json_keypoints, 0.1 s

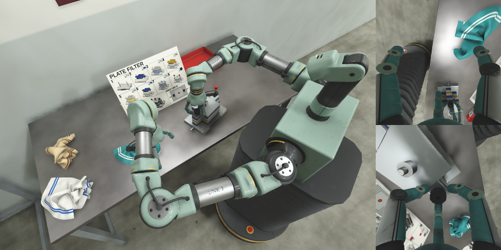R 474 57 128, 0 -1 -100, -26 97 -1, 42, tips 0 -29 147, 25 15 147, -25 15 147. L 448 362 210, 0 0 -100, 93 38 0, 142, tips 0 82 147, 71 -41 147, -71 -41 147. Base. Camera 83 548 913, 39 -41 -82, -77 -63 -5
{"right": {"points": [474.1, 58.3, 247.8, 482.2, 27.5, 128.0, 466.1, 87.3, 127.6], "thumb": [0.0, -28.6, 146.5], "index": [25.1, 14.8, 146.9], "middle": [-25.2, 14.7, 146.9]}, "left": {"points": [447.6, 362.0, 329.6, 522.7, 392.4, 209.6, 372.6, 331.1, 209.6], "thumb": [0.0, 82.0, 146.6], "index": [71.1, -41.1, 146.5], "middle": [-71.1, -41.0, 146.5]}, "base": [0.0, 0.0, 0.000]}

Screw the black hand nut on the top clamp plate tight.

{"right": {"points": [474.6, 58.2, 247.5, 493.3, 32.4, 127.7, 456.4, 82.0, 127.2], "thumb": [0.0, -28.2, 146.5], "index": [25.1, 14.9, 146.8], "middle": [-25.2, 14.5, 147.0]}, "base": [0.1, 0.1, 0.000]}
